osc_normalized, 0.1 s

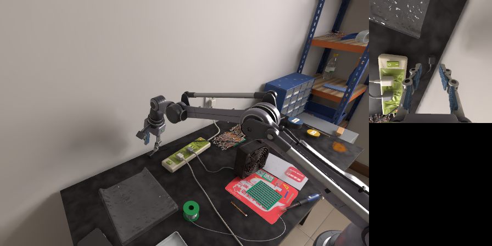R 717 132 100, 28 7 -96, 90 34 28, 42. Camera 72 427 658, 68 -50 -54, -60 -80 0

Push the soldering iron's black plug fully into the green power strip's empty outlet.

[0.025, -0.007, -0.040, 0.009, 0.004, -0.008, 0.20]
